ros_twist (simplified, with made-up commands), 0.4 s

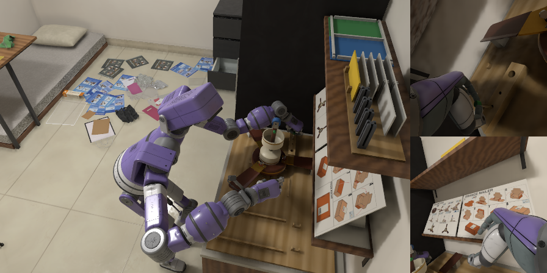R 523 -154 1185, 18 81 -56, 91 7 40, 32, tips 15 15 124, 15 79 126, 6 43 74, -10 40 66. L 640 469 859, 9 33 -94, -96 28 0, 2, tips 18 -34 106, 18 -58 108, 7 -44 65, -10 -41 57. Base. Camera 454 -946 2181, -17 69 -71, 97 23 -1

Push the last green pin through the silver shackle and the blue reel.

right_twist: {linear: {x: 0.001, y: 0.000, z: -0.002}, angular: {x: 0.00, y: 0.00, z: 0.00}}
right_gripper: {position: 0.032}
right_thumb: {thumb_x: 0.000, thumb_y: 0.000, thumb_z: 0.000}
right_index: {index_x: 0.000, index_y: 0.000, index_z: 0.000}
right_middle: {middle_x: 0.000, middle_y: 0.000, middle_z: 0.000}
right_ring: {ring_x: 0.000, ring_y: 0.000, ring_z: 0.000}
left_twist: {linear: {x: -0.086, y: -0.021, z: 0.177}, angular: {x: 0.32, y: -0.21, z: 0.09}}
left_gripper: {position: 0.001}
left_thumb: {thumb_x: 0.000, thumb_y: 0.000, thumb_z: 0.000}
left_index: {index_x: 0.000, index_y: 0.000, index_z: 0.000}
left_middle: {middle_x: 0.000, middle_y: -0.003, middle_z: -0.004}
left_ring: {ring_x: 0.000, ring_y: -0.006, ring_z: -0.004}
cmd_vel: {linear: {x: 0.000, y: 0.000}, angular: {z: 0.000}}
